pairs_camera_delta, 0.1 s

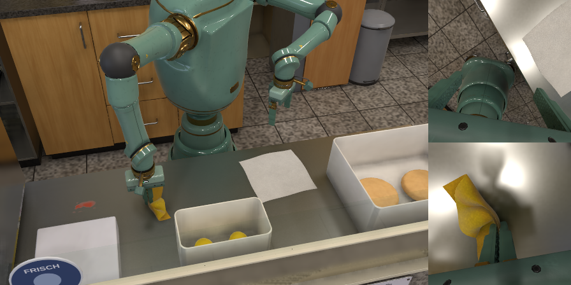R -205 180 1418, 2 75 66, -98 15 -15, 2. L 230 -104 1586, 0 76 65, -54 55 -64, 110. Camera 1082, -1 -75 -66

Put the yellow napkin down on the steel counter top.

R: position x=-31 y=+1 z=+2 rotation rx=-0.1 ry=-0.3 rz=+0.2 | L: position x=+0 y=+0 z=+0 rotation rx=+0.0 ry=+0.0 rz=+0.0
